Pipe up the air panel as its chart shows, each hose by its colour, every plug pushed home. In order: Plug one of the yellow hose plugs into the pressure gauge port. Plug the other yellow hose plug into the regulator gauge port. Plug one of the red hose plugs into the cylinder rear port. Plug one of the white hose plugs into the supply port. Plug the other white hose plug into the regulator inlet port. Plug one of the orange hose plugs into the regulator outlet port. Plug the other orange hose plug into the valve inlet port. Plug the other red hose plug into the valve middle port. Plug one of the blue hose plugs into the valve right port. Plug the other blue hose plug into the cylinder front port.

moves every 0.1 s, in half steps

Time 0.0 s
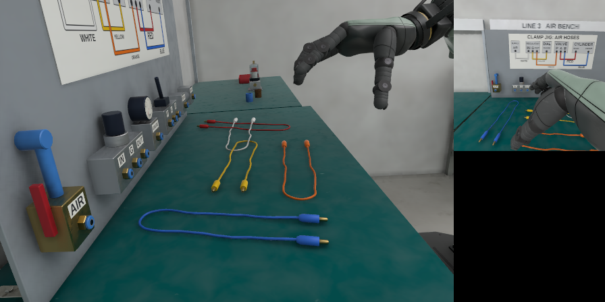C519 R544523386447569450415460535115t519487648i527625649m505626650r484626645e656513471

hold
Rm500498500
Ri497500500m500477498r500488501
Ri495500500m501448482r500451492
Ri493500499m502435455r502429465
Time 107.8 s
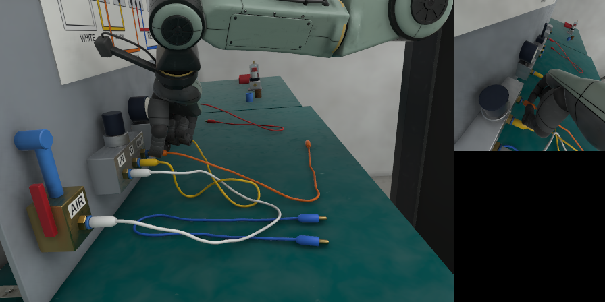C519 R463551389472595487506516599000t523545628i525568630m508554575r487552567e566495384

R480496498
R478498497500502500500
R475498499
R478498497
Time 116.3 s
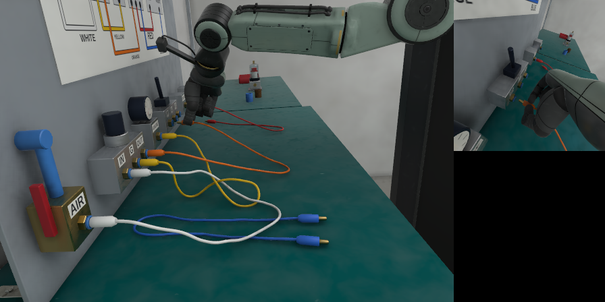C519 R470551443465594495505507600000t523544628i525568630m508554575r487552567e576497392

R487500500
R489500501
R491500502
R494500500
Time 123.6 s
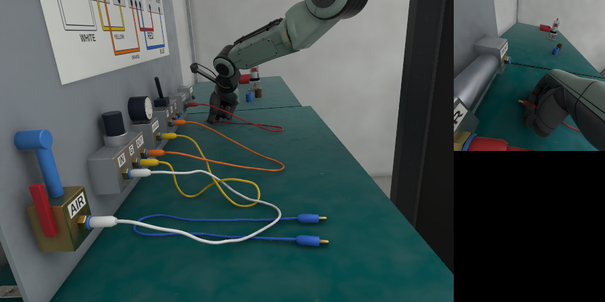C519 R480569515460591506530507595000t523545627i525568630m508553577r487550569e554486424

R525442499503500505500t502513493i503486492m500501498r500501498
R532436497503500511500t502515492i502484490m500501499
R532434491504500514500
R528434475504498514500
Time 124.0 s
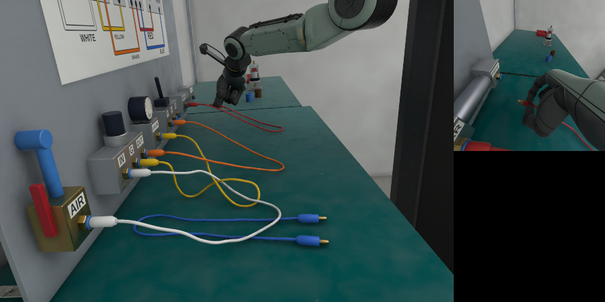C519 R486555514453588508530507595000t523545628i528568630m508554576r487551567e564491416

R525436459502496513500
R515452436502494513500
R502474409500490513500
R493490391499488510500
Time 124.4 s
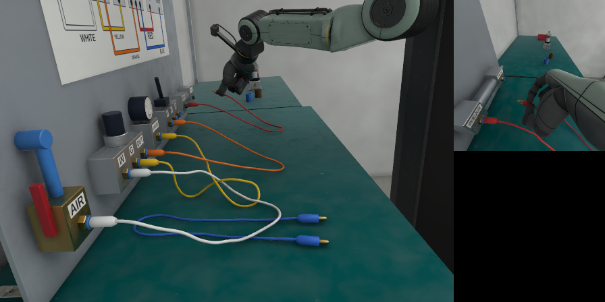C519 R489545500445583507525508597000t523545628i528568630m508554576r487551567e576497403

R488496388498486506500
R485498389496486501500
R483496390495486496500
R480498392495484490500
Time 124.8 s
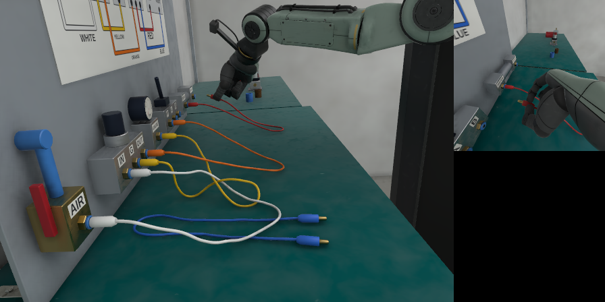C519 R487544475444583501515510598000t523545628i528568630m508554576r487551567e586498392

R476502393494484486500
R458512410494484479500t504515492i500485490
R438526435495486475500
R437530466496492478500
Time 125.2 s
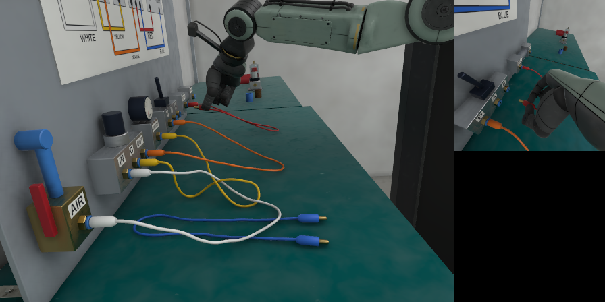C519 R478547455458590493507511599000t523544628i525568630m508554576r487551567e582498392

R448526491497496482500
R469514499497498489500
hold
R500498500t503515492i503486491
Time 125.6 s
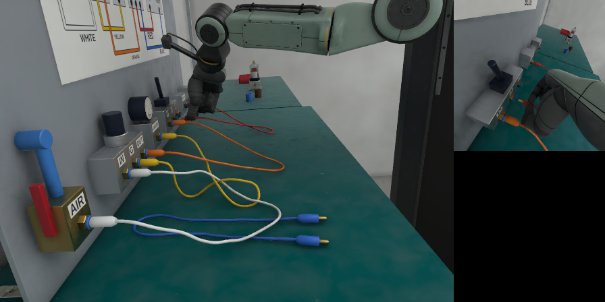C519 R471551454466594491506512599000t523545628i525568630m508554576r487551567e573497396

R500498500499498502500t502511495i502490494m500500499r500501500
Rt501506497i501494496r500501499
Rr500501500
hold
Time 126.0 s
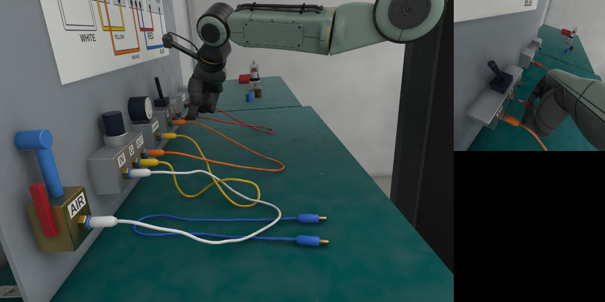C519 R471551454466593490505512599000t523544628i525568630m508554575r487552566e573497396

Rt502505498
R498502499
R491504502
R487502502
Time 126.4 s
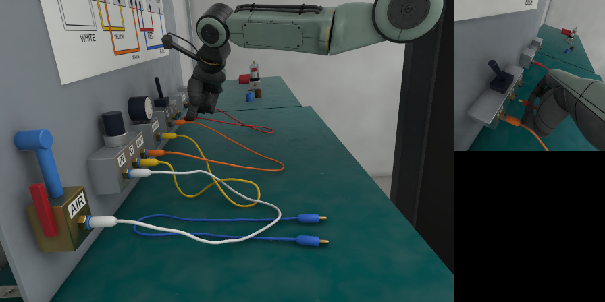C519 R470551454465593490505512599000t524544628i525568630m508554575r487552567e572497396

R489500501
R494500500
R494500500
R492500500t501507497i501493496m500500501
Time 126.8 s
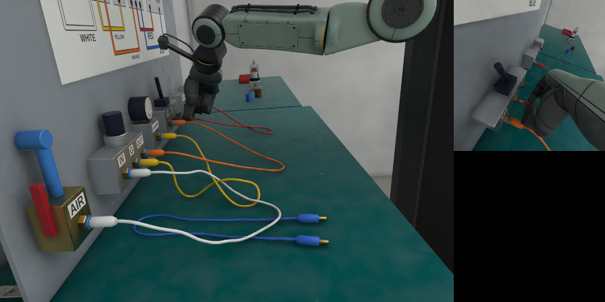C519 R469551454466593490505512599000t524544628i525568630m508554575r487552567e570496396

R489500501t501506498i501494497
Rt501508497i502492496
Rt502509496i502490495
Rt502511494i502489493
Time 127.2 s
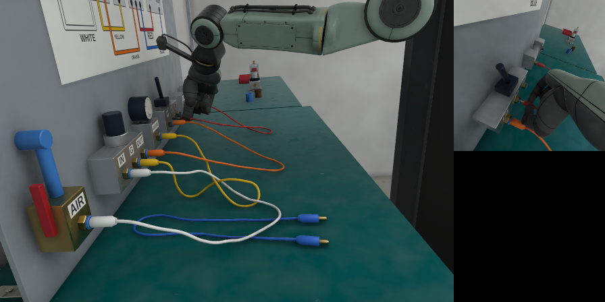C519 R468551454466593490505512599000t523544628i525568630m508554576r487552567e570496397

Rt502513494i502487492
Rt503515492i503485491
Ri503485490
R494498500499500496500t503517491i504483489
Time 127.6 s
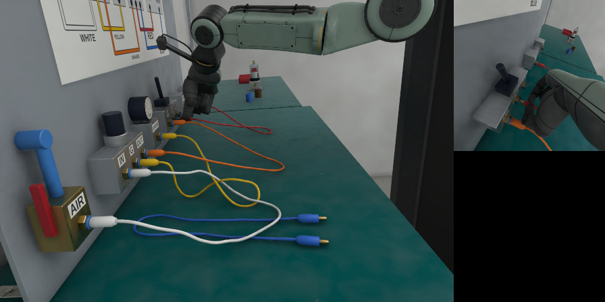C519 R468551454466593490505512599000t523545628i526568630m508554576r487552567e570496397

R492496500500498487500t503519490i503481488
R487494500499498489500
R485498500499502496500
R484498499501502498500
